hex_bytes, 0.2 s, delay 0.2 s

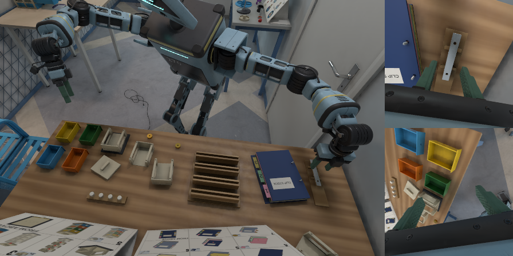R -533 621 675, 16 91 -38, -37 41 83, 100. L 520 713 389, 1 100 0, 99 -1 -13, 46. Base. Camera 1583, 1 78 63, 100 -2 0

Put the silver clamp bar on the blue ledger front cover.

80080080080080080016F80A8228E181C807801B57800800800
